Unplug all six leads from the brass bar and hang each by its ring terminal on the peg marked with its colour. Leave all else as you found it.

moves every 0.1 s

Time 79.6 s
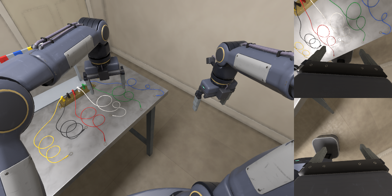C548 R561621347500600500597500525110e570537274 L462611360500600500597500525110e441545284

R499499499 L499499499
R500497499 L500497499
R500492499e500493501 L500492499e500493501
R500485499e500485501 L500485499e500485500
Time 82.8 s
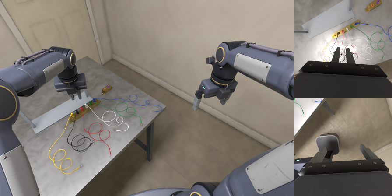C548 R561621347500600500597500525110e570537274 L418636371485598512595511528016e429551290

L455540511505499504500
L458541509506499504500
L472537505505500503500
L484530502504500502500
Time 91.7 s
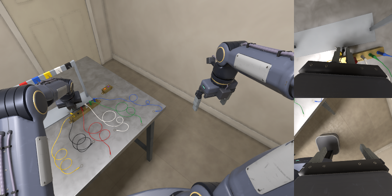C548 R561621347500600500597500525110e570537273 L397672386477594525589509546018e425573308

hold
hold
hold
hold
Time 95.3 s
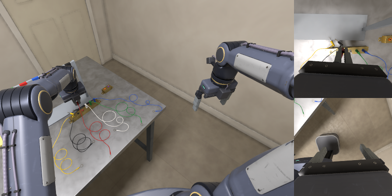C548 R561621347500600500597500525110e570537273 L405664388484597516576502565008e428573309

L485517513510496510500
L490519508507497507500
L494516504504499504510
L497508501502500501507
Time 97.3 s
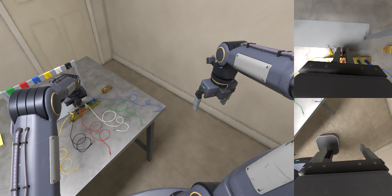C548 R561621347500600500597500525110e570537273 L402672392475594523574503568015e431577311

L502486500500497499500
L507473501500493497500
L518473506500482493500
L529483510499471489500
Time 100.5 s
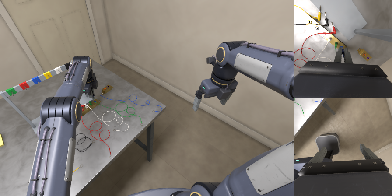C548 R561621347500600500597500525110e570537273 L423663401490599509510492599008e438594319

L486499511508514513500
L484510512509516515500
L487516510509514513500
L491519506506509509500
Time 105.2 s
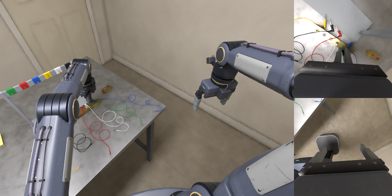C548 R561621347500600500597500525110e570537273 L419664395486599504522499597008e438588317

L486498511508511511500
L485509513509513512500
L486516511508511511500
L491520507505507507500
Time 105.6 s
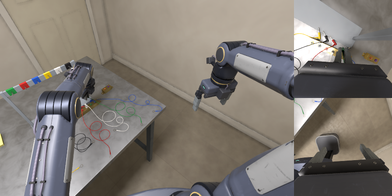C548 R561621347500600500597500525110e570537273 L414667400473595518538494592008e441585316

L494517503503504504510
L497510500
L499503499501501501500
hold
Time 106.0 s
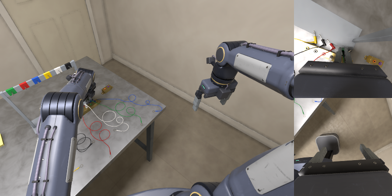C548 R561621347500600500597500525110e570537273 L412672401470593521542493591013e442587317

hold
hold
hold
hold
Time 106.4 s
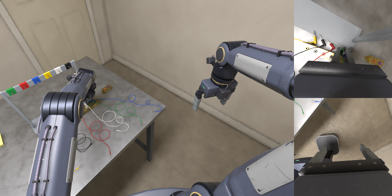C548 R561621347500600500597500525110e570537273 L413672401470593522542493590018e442587317

hold
L500485498500501499500
L500472494498503498500
L503471484493510494500
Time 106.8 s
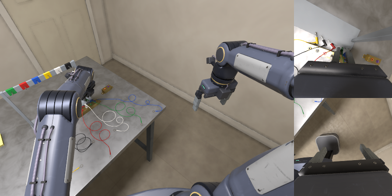C548 R561621347500600500597500525110e570537273 L413666400471593521544493590018e441583315

L505484474488516490500
L504496473488517489500
L503505477490514491500
L502512485494509495500
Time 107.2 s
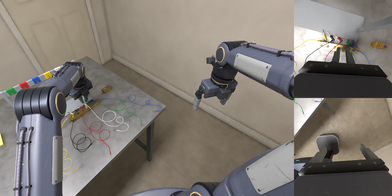C548 R561621347500600500597500525110e570537273 L414664391487599511561499579018e433577312

L501515494
L500517499499500499500
L499516499499500499482
L500510499500500500500
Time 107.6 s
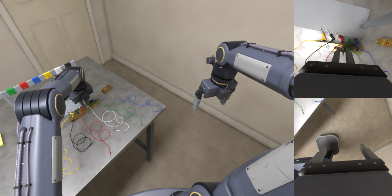C548 R561621347500600500597500525110e570537273 L415670390490599509564500577018e432581313

L500503499
hold
hold
hold
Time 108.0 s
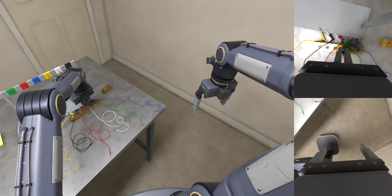C548 R561621347500600500597500525110e570537273 L415671390489599509564500577008e432581313

hold
hold
hold
hold
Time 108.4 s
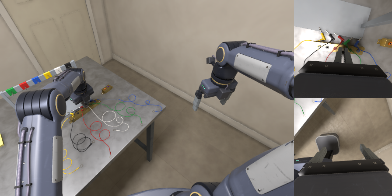C548 R561621347500600500597500525110e570537273 L415671390489599509564500577008e432581313

hold
hold
L499491498
L499484499
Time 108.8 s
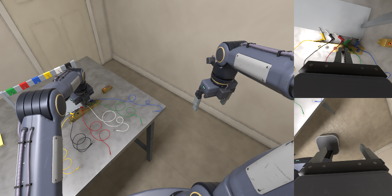C548 R561621347500600500597500525110e570537273 L415671390489599509564500577008e432581313

L499477499
L497476500502500502500
L491486506505500506500
L485498513509501510500
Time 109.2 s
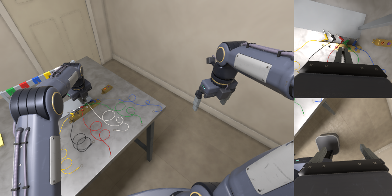C548 R561621347500600500597500525110e570537274 L413663391486598512564499577008e433577312

L483510514510501511500
L486517511509501510500
L490519507506500507500
L494516504504500504510
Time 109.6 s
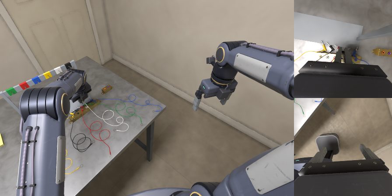C548 R561621347500600500597500525110e570537273 L407669396473593524565499576008e436579313

L498509501502500502506
L499503499
hold
hold
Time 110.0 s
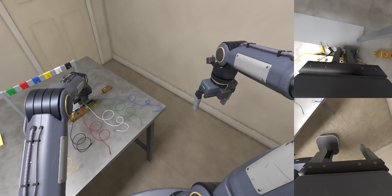C548 R561621347500600500597500525110e570537273 L407672397472593525565499576014e437580314

hold
hold
hold
L504486496498504500500
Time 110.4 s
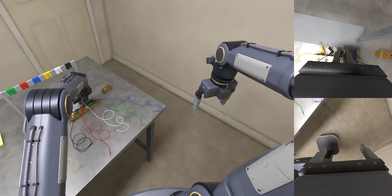C548 R561621347500600500597500525110e570537273 L407672397472593525565499576014e437580314

L510473492496509501500
L520466485491522504500
L528471478485535506500
L534478474483542506500
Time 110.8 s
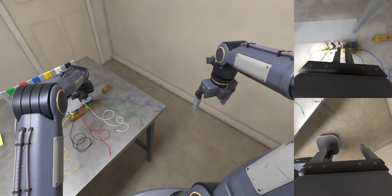C548 R561621347500600500597500525110e570537273 L414660391474594522584511554014e438570309

L536485472483544504500
L538491470483545503500
L539494470484545503500
L539498469485545502500
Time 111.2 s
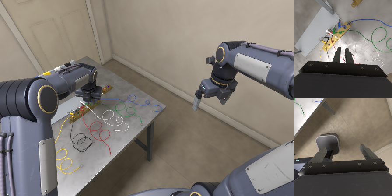C548 R561621347500600500597500525110e570537274 L430656380480597514597522490014e437562302

L539500470486544500500
L539504470487545499500
L539507471489545498500
L538510471490545497500
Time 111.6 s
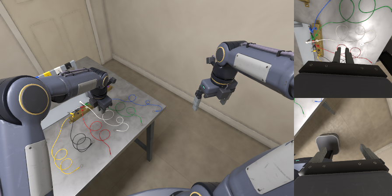C548 R561621347500600500597500525110e570537274 L446658368487599507571515431014e436558299

L537513471491546496500
L534519473493547495500
L530524476494545494500
L521525483496538494500
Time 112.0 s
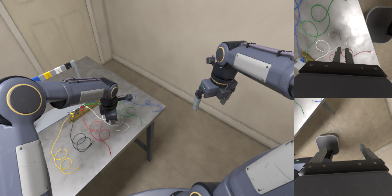C548 R561621347500600500597500525110e570537274 L460665357496600502514503401014e432560300

L512522490497528495500
L504513496499515497500
hold
L500499498
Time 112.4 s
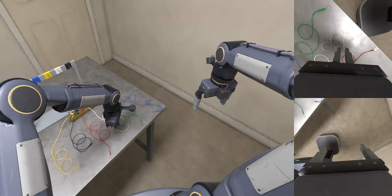C548 R561621347500600500597500525110e570537274 L463671355500600500488500401014e430564303

hold
hold
hold
hold
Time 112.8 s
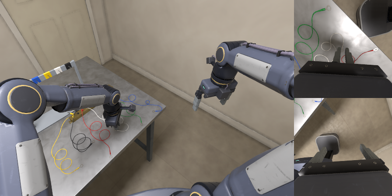C548 R561621347500600500597500525110e570537274 L463671355501600500488500401014e430564303

hold
hold
hold
hold
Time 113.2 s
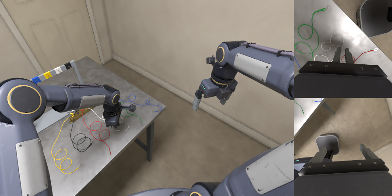C548 R561621347500600500597500525110e570537274 L463671355501600500488500401014e430564303

hold
hold
hold
hold
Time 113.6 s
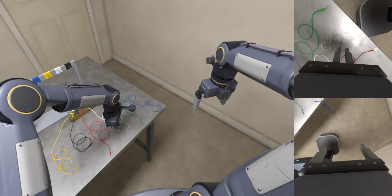C548 R561621347500600500597500525110e570537274 L463671355501600500488500401014e430564303

hold
hold
hold
hold
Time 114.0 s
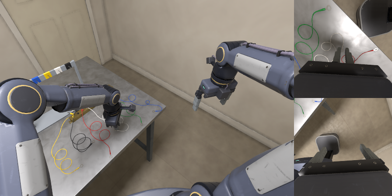C548 R561621347500600500597500525110e570537274 L463671355501600500488500401014e430564303

hold
L499509499500505500500
L499517499500510501500
L499519499500508500500
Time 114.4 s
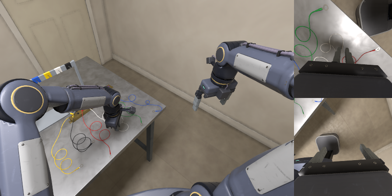C548 R561621347500600500597500525110e570537274 L463675355500600500482500402014e430566304

L500514499500503500500
L500510499
L500508499
hold
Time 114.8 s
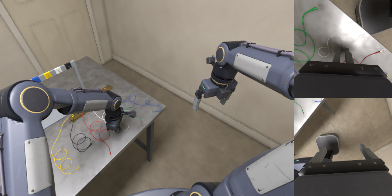C548 R561621347500600500597500525110e570537274 L463680355500600500479500402014e430569306

hold
hold
L499499499500500500486
hold
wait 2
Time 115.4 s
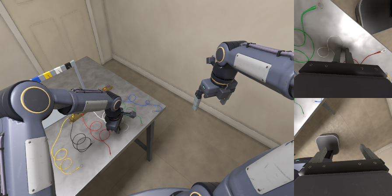C548 R561621347500600500597500525110e570537274 L463680355500600500479500402011e430569307

hold
hold
hold
hold
L499485499
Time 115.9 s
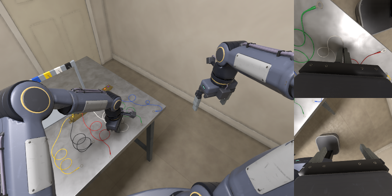C548 R561621347500600500597500525110e570537274 L463680355500600499479499402004e430569307

L497469500501501501500
L492453502504503504500
L486446504506505508500
L480444508508507512500
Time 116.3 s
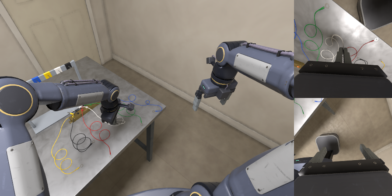C548 R561621347500600500597500525110e570537274 L459661356493600506474504404004e429559299

L475446510509508515500
L472450512511508518500
L470454512512508519500
L468459513512509520500
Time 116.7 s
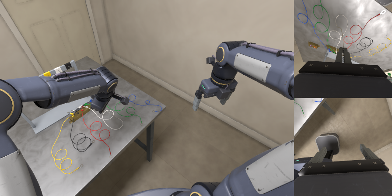C548 R561621347500600500597500525110e570537274 L447641362470593524461511409004e432549288

L466462514512509520500
L465464516512509521500
L464466517512508522500
L463469518512508522500
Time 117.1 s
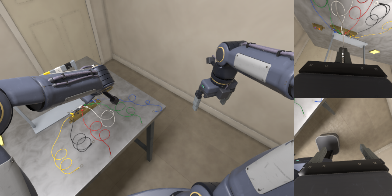C548 R561621347500600500597500525110e570537274 L433627369449575543446511416004e434544282

L461472520511508522500
L459476522510508522500
L459481524510508522500
L465488523508507518500
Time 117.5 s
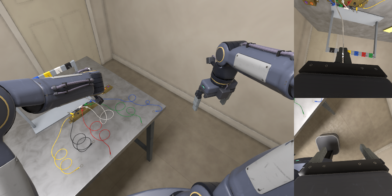C548 R561621347500600500597500525110e570537274 L417618379436550558435504424004e436544282

L474495518505505512500
L486499510503502506500
L495500502501501502500
hold
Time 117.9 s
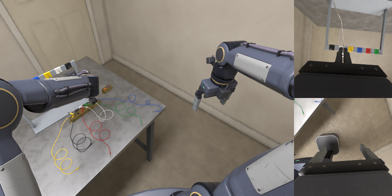C548 R561621347500600500597500525110e570537274 L412617382434543562432501427004e436546284

hold
hold
hold
hold
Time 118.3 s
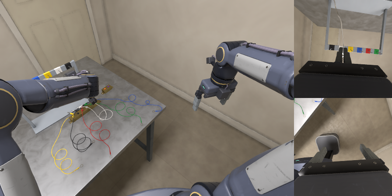C548 R561621347500600500597500525110e570537274 L412617382434543562432501427004e436546284

hold
hold
hold
L494501505
